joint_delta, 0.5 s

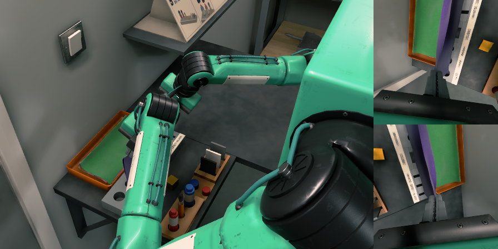R joints 19 35 -39 114 20 -84 -45, 549 -219 168, 45 -1 -89, 89 0 45, 3. L joints 35 11 -63 100 12 -94 -27, 547 -28 174, 45 -1 -89, -89 1 -45, 2. Torso joints 845. Base. Camera 102 526 947, 33 -64 -69, -88 -47 2

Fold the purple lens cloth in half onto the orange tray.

R530484498416516541467497 L520472508406514554477499 B500500500
